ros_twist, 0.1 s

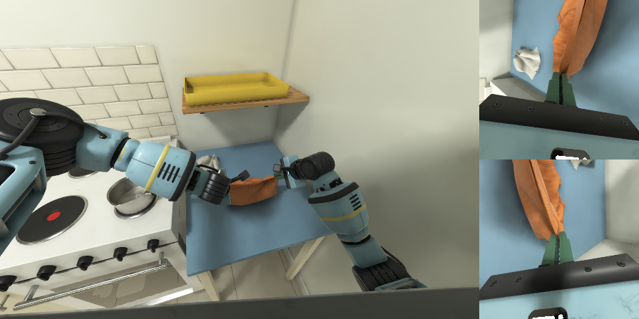R 551 -181 977, 57 30 -77, 76 17 63, 4. L 502 33 975, 64 -7 -77, -77 -16 -62, 3. Base. Head -3 40. Camera 103 -4 1448, 76 -4 -64, -5 -100 0

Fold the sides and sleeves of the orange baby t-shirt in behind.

right_twist: {linear: {x: -0.093, y: -0.023, z: -0.094}, angular: {x: 0.00, y: 0.25, z: 0.00}}
right_gripper: {position: 0.006}
left_twist: {linear: {x: -0.093, y: -0.018, z: -0.090}, angular: {x: -0.01, y: 0.18, z: 0.01}}
left_gripper: {position: 0.000}
cmd_vel: {linear: {x: 0.000, y: 0.000}, angular: {z: 0.00}}
head: {pan: 0.00, tilt: 0.00}
